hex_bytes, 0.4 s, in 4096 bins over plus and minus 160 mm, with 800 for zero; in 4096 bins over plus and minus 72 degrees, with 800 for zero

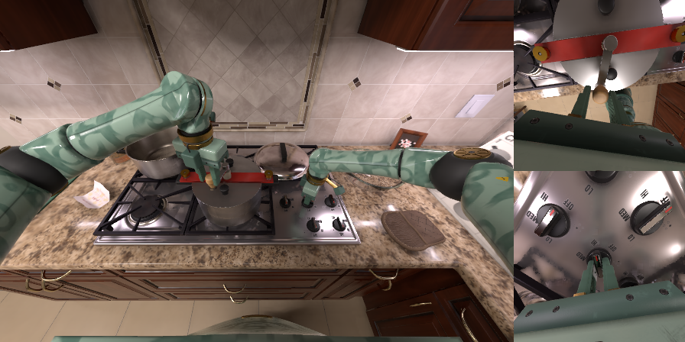R 203 562 401, -1 100 0, -51 0 -86, 13. L -125 334 307, 0 100 0, 93 0 -36, 31. Base. Head 0 45. Camera 597, 0 71 71, 100 0 0

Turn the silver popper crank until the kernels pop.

800800800800800800FFF85D65A7FF7F87F9AC5B7A800800800800800
